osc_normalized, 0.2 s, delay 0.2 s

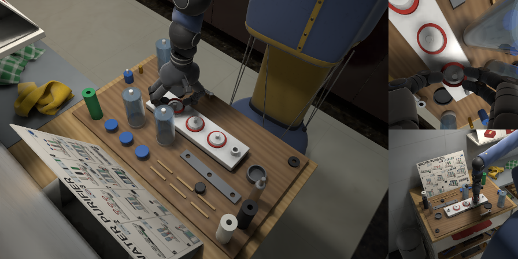R 620 -147 63, 8 -6 -100, 77 -63 10, 38, tips 0 -31 159, 15 29 160, -15 29 160. Camera 1069 230 760, -48 -32 -82, -60 80 4

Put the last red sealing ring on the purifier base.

[0.003, -0.004, -0.012, -0.001, -0.005, 0.000, 0.55, 0.000, 0.000, 0.000, 0.000, 0.000, 0.000, 0.000, 0.000, 0.000]
